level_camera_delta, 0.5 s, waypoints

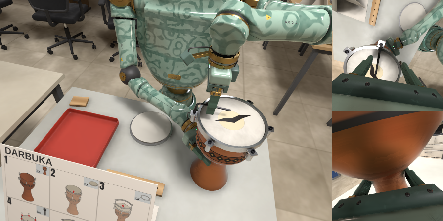R 206 603 373, 59 11 -80, -80 0 -60, 82. L 145 387 420, 0 100 0, 15 0 99, 79. Base. Camera 732, 4 72 69, 100 -5 0

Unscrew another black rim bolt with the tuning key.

R499500500500500500490 L464506478502500515500 B500500500
